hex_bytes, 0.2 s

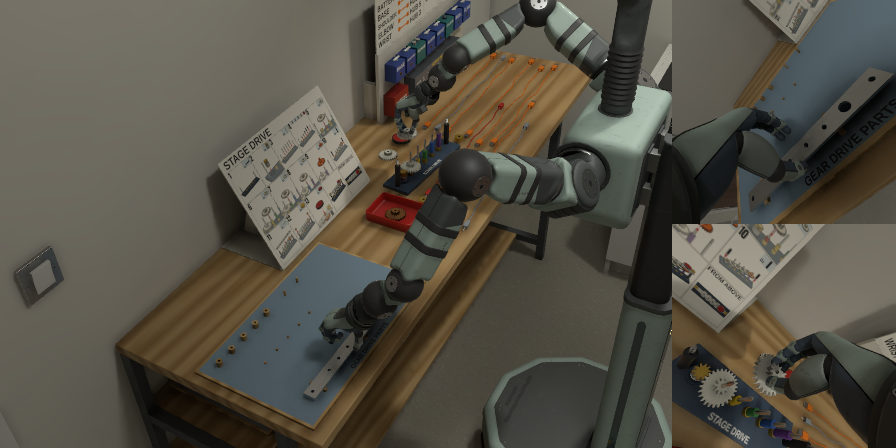R 122 1066 1764, -1 100 0, -77 -1 64, 13, tips 12 25 104, 21 50 106, 5 51 104, -8 35 47. L -58 1157 1083, 0 100 0, 85 0 -52, 42, tips 13 -12 104, 20 -67 105, 5 -67 105, -9 -34 55. Base. Camera 1203, -4 62 79, 100 7 0

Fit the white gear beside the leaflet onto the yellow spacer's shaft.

79A7038A07FF7FE7E5FFE80080080080080080080080080080080080080080080080080080078C800800800800800800800800800800800800800800800
